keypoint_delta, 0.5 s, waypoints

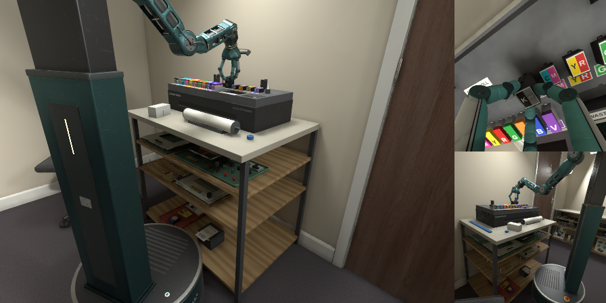R 21 124 1310, 0 99 14, -24 14 -96, 32, tips 0 -28 152, 13 7 151, -27 16 152. Base. Camera 1107, 1 38 92, 100 -2 0

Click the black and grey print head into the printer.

R496504517501508461507497489t499516493i487492492m518483490 B500500500
